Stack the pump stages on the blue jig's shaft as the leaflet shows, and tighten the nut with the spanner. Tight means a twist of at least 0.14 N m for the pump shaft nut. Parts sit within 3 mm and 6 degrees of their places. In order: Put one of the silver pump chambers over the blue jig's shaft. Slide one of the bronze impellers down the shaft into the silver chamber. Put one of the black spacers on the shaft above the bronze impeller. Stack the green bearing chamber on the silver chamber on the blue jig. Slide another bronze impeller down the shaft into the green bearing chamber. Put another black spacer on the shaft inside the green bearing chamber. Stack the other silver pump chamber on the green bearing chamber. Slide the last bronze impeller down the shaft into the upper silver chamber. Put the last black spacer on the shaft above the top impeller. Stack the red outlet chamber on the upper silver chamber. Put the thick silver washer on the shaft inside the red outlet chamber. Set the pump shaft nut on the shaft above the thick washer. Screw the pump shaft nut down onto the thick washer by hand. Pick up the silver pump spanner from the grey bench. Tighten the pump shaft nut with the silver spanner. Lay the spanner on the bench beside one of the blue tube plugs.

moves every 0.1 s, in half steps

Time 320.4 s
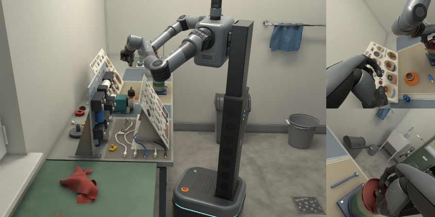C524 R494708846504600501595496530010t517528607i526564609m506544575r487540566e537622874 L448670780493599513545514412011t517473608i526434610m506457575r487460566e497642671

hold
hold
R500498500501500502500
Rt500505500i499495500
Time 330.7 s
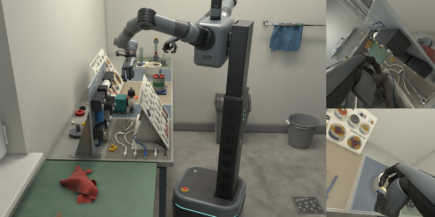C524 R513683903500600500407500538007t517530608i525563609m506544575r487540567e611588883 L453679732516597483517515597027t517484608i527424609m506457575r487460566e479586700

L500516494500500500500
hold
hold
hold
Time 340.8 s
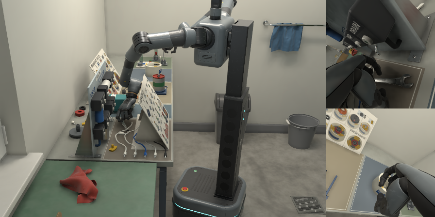C524 R513684903500600500407500538007t517530608i525563609m506544575r487540567e611588883 L449736715512598482553509584020t517479608i526428609m506456575r487460566e473616702

L499500496501496504500
L499502496504494505500
L501502496504490505500
L500502494505490507500
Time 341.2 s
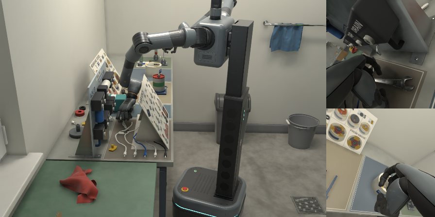C524 R513684903500600500407500538007t517530608i525563609m506544575r487540567e611588883 L449736715510598484550509586020t517479608i526428609m506456575r487460566e474616701

L498502494505490507500
L500502494505490507500
L500502494505490507500
L500502494505490507500
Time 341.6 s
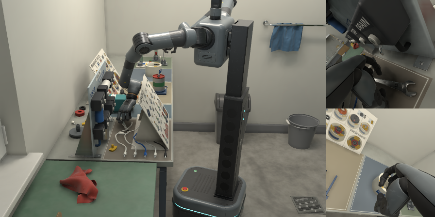C524 R513684903500600500407500538007t517530608i525563609m506544575r487540567e611588883 L448736714505599488542509591020t517479608i526428609m506456575r487460566e474616700

L499502496505490507500
L499502496505490507500
L498502494505490507500
L498502494503490508500
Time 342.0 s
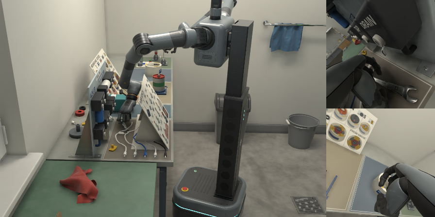C524 R513684903500600500407500538007t517530608i525563609m506544575r487540567e611588883 L448737713501600492534508594020t517479608i526428609m506456575r487460566e475616698

L500504494503490508500
L501506496504490505500
L499508498
L499510498501498502500
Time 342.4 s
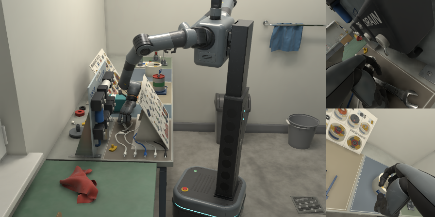C524 R513684903500600500407500538007t517530608i525563609m506544575r487540567e611588883 L448738712497600494527507596020t517479608i526428609m506456575r487460566e475617698

L500510500
L500510500
L500510500
L500510500
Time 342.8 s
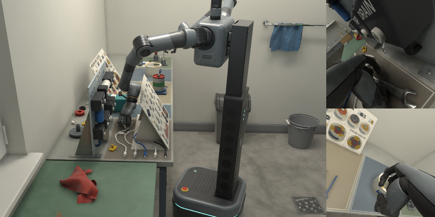C524 R513684903500600500407500538007t517530608i525563609m506544575r487540567e611588883 L448740712497600494527507596020t517479608i526428609m506456575r487460566e475619699

L500510500
L500500500
hold
hold
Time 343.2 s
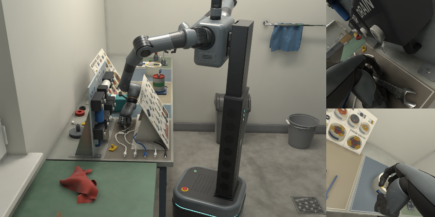C524 R513684903500600500407500538007t517530608i525563609m506544575r487540567e611588883 L448741712497600494527507596020t517479608i526428609m506456575r487460566e475620699

hold
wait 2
Lt500499500i500501500
Lt500495500i500505500
hold
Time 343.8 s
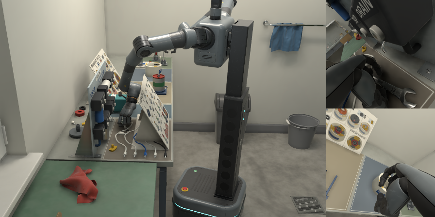C524 R513684903500600500407500538007t517530608i525563609m506544575r487540567e611588883 L448741712497600494527507596020t517479607i526429609m506456575r487460566e475620699

Li499505500
Lt500498500i499505500
Li499505500
Lt500498500i500505500
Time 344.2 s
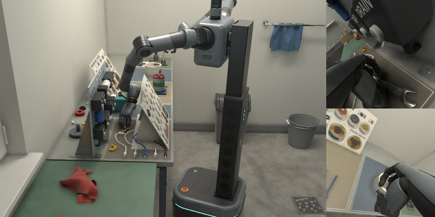C524 R513684903500600500407500538007t517530608i525563609m506544575r487540567e611588883 L448741712497600494527507596011t517474608i525436609m506456575r487460566e475620699

Lt500497500i500505500
Lt500496500i500501500
Lt500496500
Lt500496500i500499499
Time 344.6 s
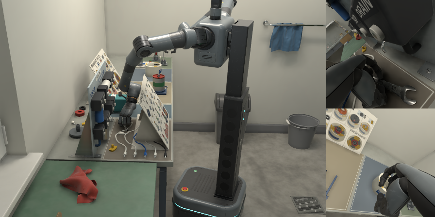C524 R513684903500600500407500538007t517530608i525563609m506544575r487540567e611588883 L448741712497600494527507596007t517471608i525438610m506456575r487460566e475620699

Lt500496500
hold
Lt501500499i500503499
Lt501499498i500505498m500500498r500500498
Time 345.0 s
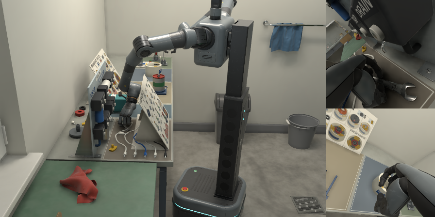C524 R513684903500600500407500538007t517530608i525563609m506544575r487540567e611588883 L448741712497600494527507596005t517468608i525437609m506456575r487460566e475620699

Lm500500497r500500497
Li500504498
Lt500498500i500503499m500500497r500500497
Li500503499m500500497r500500497
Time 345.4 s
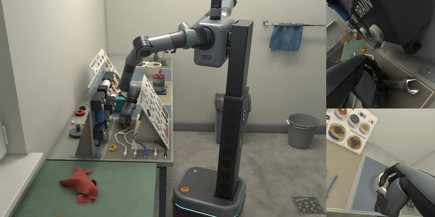C524 R513684903500600500407500538007t517530608i525563609m506544575r487540567e611588883 L448741712497600494527507596003t517468606i525441608m506456572r487460564e475620699

hold
Lt500499500i500501500m500501500r500500501
Lt500501500i500499500m500500502
Lt500502500
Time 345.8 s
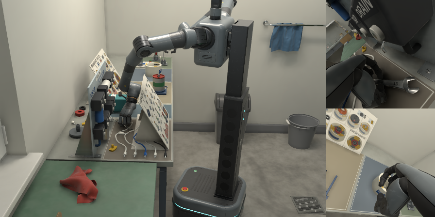C524 R513684903500600500407500538007t517530608i525563609m506544575r487540567e611588883 L448741712497600494527507596002t517468607i525441609m506457570r487460563e475620699

Lt500503500i500498499
Lt500503500i500497500
Lt500504500i500495500m500500501r500500501
Li500495501m500500502r500500502
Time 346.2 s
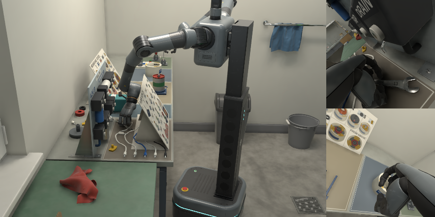C524 R513684903500600500407500538007t517530608i525563609m506544575r487540567e611588883 L448741712497600494527507596008t517471607i525438608m506456571r487460563e475620699

Lt500502501m500500503r500500503
hold
hold
L500498500499504498500r500500501
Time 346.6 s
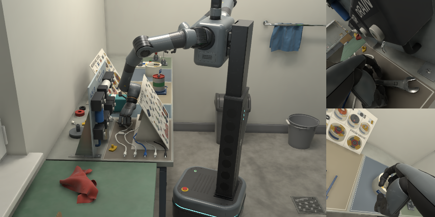C524 R513684903500600500407500538007t517530608i525563609m506544575r487540567e611588883 L448741712497600494528507596011t517473608i526434609m506456574r487460566e475620699

L499496498498510494500
L497496499495516493500
L498496501495518493500
L499496503495518493500
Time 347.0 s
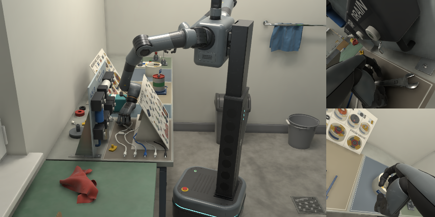C524 R513684903500600500407500538007t517530608i525563609m506544575r487540567e611588883 L447740712501600491539508592011t517473608i526434609m506456574r487460567e474618699

L498496501495518493500
L498496501494518494500
L498498501494518494500
L498500501494518494500
